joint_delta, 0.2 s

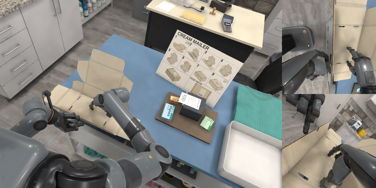R joints 37 38 -57 92 71 -49 -39, 533 -33 878, 7 0 -100, 12 99 1, 50, tips 15 1 124, 28 93 124, 6 44 74, -13 40 65. L joints -21 8 -38 130 12 -73 153, 403 -14 970, 52 -83 -22, 12 -18 98, 0, tips 35 -77 94, 30 -110 120, 6 -40 64, -13 -38 59. Torso joints 787. Base. Camera 15 -315 1767, 62 10 -78, 31 -94 12

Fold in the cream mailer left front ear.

R498493491484495502496498t502501501i500498501m500500500r500500500 L501506517504518496492500t500500500i500499500m500500500r500500501 T499 B500500500
